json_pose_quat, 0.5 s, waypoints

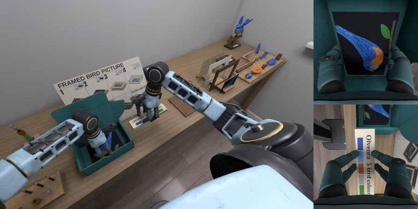R 455 -211 152, 0 32 -95, 100 1 0, 26, tips 19 -22 129, 19 20 129, -19 27 131, -19 -28 131. L 496 8 28, 0 0 -100, -100 -1 0, 109, tips 19 63 133, 19 -63 132, -19 -63 132, -19 62 132. Base. Head -34 49. Camera 119 -46 659, 54 -37 -75, -56 -83 0
{"right": {"position": [0.455, -0.211, 0.152], "rotation": [0.116, -0.693, -0.702, -0.115], "gripper": 0.026, "thumb": [0.019, -0.022, 0.129], "index": [0.019, 0.020, 0.129], "middle": [-0.019, 0.027, 0.131], "ring": [-0.019, -0.028, 0.131]}, "left": {"position": [0.496, 0.008, 0.028], "rotation": [0.001, 0.711, -0.703, 0.000], "gripper": 0.109, "thumb": [0.019, 0.063, 0.133], "index": [0.019, -0.063, 0.132], "middle": [-0.019, -0.063, 0.132], "ring": [-0.019, 0.062, 0.132]}, "base": [0.000, 0.000, 0.000], "head": [-0.600, 0.851]}

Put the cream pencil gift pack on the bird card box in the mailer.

{"right": {"gripper": 0.011, "thumb": [0.019, -0.016, 0.128], "index": [0.019, 0.008, 0.125], "middle": [-0.019, 0.009, 0.126], "ring": [-0.019, -0.008, 0.125]}, "left": {"position": [0.496, 0.008, 0.057], "gripper": 0.108, "thumb": [0.019, 0.063, 0.132], "index": [0.019, -0.062, 0.132], "middle": [-0.019, -0.062, 0.132]}}
